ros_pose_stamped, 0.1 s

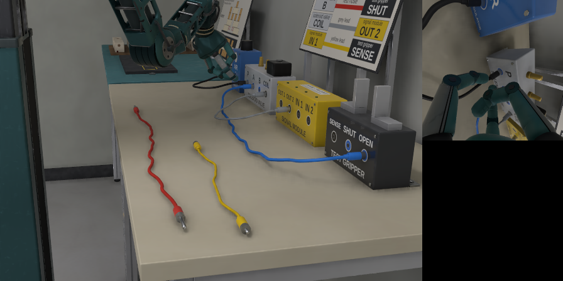R 461 375 895, 62 1 -78, 56 -70 44, 23, tips 0 -17 145, -19 -11 99, -18 10 152. Base. Camera 65 -1067 1145, 21 93 -29, 98 -22 1
pose: {position: {x: 0.4612, y: 0.3747, z: 0.8954}, orientation: {x: 0.870, y: 0.366, z: 0.306, w: 0.121}}
gripper: {position: 0.0228}
thumb: {thumb_x: 0.0000, thumb_y: -0.0173, thumb_z: 0.1453}
index: {index_x: -0.0187, index_y: -0.0108, index_z: 0.0990}
middle: {middle_x: -0.0176, middle_y: 0.0102, middle_z: 0.1522}
base: {forward: 0.0000, left: 0.0000, turn_left: 0.000}

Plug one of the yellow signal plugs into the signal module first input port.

pose: {position: {x: 0.4612, y: 0.3748, z: 0.9133}, orientation: {x: 0.870, y: 0.366, z: 0.307, w: 0.121}}
index: {index_x: -0.0185, index_y: -0.0112, index_z: 0.0995}
middle: {middle_x: -0.0178, middle_y: 0.0100, middle_z: 0.1522}
